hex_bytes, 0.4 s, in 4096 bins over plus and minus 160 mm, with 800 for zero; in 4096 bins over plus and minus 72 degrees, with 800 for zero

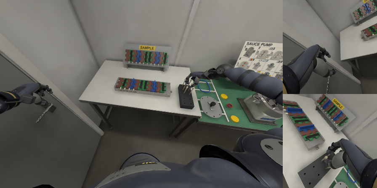R 349 505 481, -16 99 -6, -36 0 93, 23, tips 15 28 125, 24 66 125, 6 66 125, -10 40 66, -21 40 59. L -451 377 273, -5 97 25, 19 26 -95, 29, tips 15 -17 125, 15 -77 125, 6 -44 74, -10 -40 66, -22 -39 60. Base. Head -11 52. Camera 664, 0 79 62, 100 0 0

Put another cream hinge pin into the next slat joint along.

7F981389D8108057F4C3E800800800800800800800800800800800800800800800800800800800800800B40800800800800800800800800800800800800800800800800800800800800
